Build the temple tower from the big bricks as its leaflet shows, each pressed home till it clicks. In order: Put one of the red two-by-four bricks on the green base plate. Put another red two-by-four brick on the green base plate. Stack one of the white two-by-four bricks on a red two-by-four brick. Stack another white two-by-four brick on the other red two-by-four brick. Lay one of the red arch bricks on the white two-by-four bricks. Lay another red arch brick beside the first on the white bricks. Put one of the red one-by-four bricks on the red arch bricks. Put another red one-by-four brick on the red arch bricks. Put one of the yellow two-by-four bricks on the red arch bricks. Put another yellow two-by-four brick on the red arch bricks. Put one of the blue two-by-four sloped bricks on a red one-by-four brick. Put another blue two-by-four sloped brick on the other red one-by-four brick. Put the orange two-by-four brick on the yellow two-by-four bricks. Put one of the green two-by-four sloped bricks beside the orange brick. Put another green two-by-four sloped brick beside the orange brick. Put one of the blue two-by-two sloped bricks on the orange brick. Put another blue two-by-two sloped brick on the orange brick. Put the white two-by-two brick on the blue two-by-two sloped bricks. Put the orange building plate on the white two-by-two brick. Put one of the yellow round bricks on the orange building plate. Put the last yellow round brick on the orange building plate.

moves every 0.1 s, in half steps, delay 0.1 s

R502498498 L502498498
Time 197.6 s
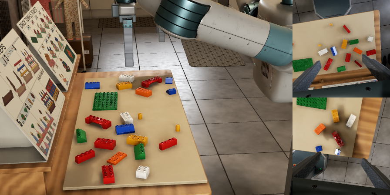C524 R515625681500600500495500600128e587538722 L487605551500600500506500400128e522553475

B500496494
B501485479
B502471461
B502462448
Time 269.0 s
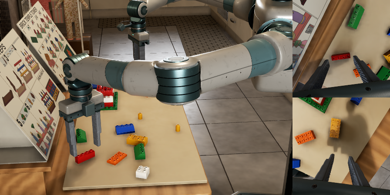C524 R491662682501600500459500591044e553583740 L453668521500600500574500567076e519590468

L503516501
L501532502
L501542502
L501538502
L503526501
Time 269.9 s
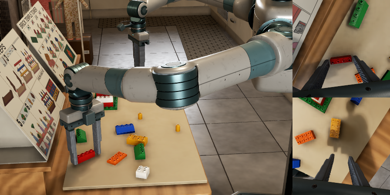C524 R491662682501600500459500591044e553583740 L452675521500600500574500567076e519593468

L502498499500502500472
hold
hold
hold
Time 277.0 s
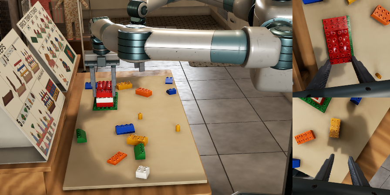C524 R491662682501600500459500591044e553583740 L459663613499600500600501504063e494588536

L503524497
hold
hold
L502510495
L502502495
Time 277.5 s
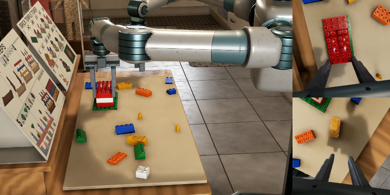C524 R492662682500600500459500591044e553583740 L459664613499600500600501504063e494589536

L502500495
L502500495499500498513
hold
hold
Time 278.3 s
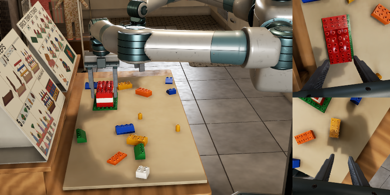C524 R491662682501600500459500591044e553583740 L459664613500600500600500504076e494589536

R484510480 L512444476501502502500
R466512461 L524454455500506500500
R441514434 L538472420500512500500
R424514415501498502500e414510419 L552490389500516500500
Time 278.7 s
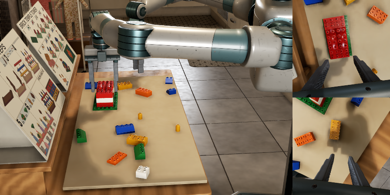C524 R489663680501600500459500591044e550583738 L460657611499600500600501503076e494584532

R423514414e417506416 L564504367500520500500
R436514426 L570512356499522498500
R460514451 L573518353499524498500
R480512475 L575522352499524498500e550510353
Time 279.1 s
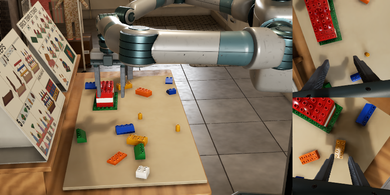C524 R477666667501600500458500591044e538584726 L468656592499600500600501493076e497584511

L575526352499522498500
L575528352499522498500
L574530355499522498500
L571530360499522498500
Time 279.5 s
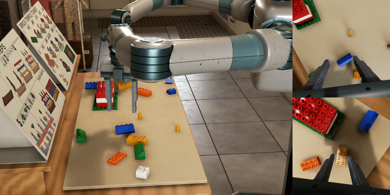C524 R475668664500600500459500591044e535585723 L481661566499600500598501479076e509586482

L561528383499518498500
L547526410499514498500
L530522444
L515518471
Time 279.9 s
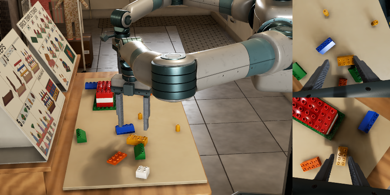C524 R475668664500600500458500591044e535585723 L490666547499600501595501470076e520590467

L507512489
hold
R502498499
hold
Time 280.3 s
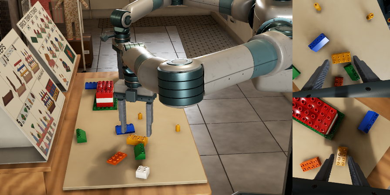C524 R475668664500600500459500591044e535585723 L491668545500600500595500469076e521591466

hold
hold
hold
R501498504 L501498504
L502498506
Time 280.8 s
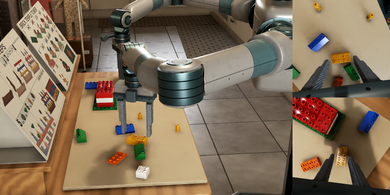C524 R475668664500600500458500591044e535585723 L491668545500600500595500469076e521591466

hold
hold
hold
hold
R503516501500502500500
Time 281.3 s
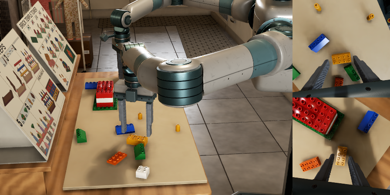C524 R475668664500600500458500591044e535585723 L491668545500600500595500469076e521591466

R503532501
R503542501
R503540501
R503528501
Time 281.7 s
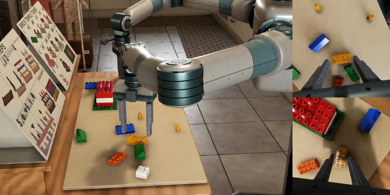C524 R475673665500600500459500591044e535589722 L491668545500600500595500469076e521591466

hold
hold
hold
R503498501500500500472
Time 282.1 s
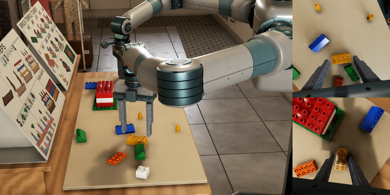C524 R475675665500600500459500591044e535590722 L491668545500600500595500469076e521591466

hold
hold
R502498499
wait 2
R503476501
R502452499
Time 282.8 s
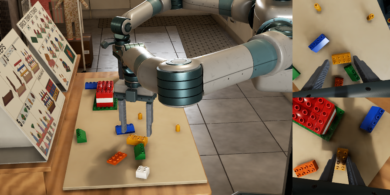C524 R475675665500600500459500591030e535590722 L491668545500600500595500469076e521591466

R499424496500496500500
R495412487500488500500e496456489
R484408468500470500500e482456470
R471412447500448500500e468460450
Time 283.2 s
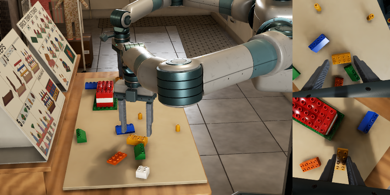C524 R474664664500600500456500590030e535583721 L491668545500600500595500469076e521591466

R457428424500428500500e454472428
R449448408500412500500e442482408 Le500494504
R443472400500404500500e441494398
R443486398501402502500
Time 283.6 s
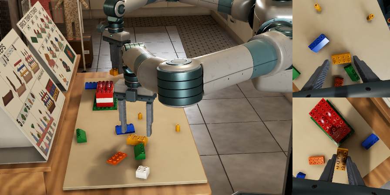C524 R467653652501600500425500566030e527579709 L491668545500600500595500469076e521590466

R443498400499402503500
R446506403499406503500
R457512418499420503500
R465514436501438502500
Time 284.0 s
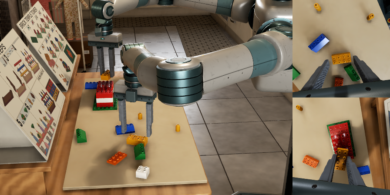C524 R458653636501600500402501519030e519582693 L491668545500600500595500469076e521590466

R479514461501462502500
R489512481501480502500
R498506494
R502502499498496501500
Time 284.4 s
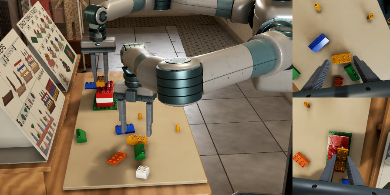C524 R454655629500600501400500497030e517584687 L491668545500600500595500469076e521590466

hold
hold
hold
R503506501
R503512501
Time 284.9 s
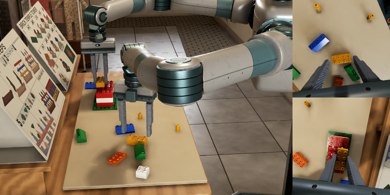C524 R454656629500600500400500496030e517584687 L491668545500600500595500469076e521590466

R503516503
R503512503
R502506506
R500502504
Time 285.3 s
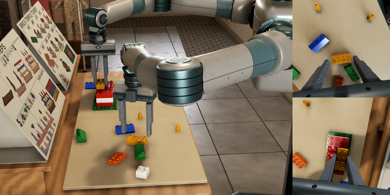C524 R454658629500600500400500496030e517585687 L491668545500600500595500469076e521590466

R499502503
R497502499
R501504497
R504504499
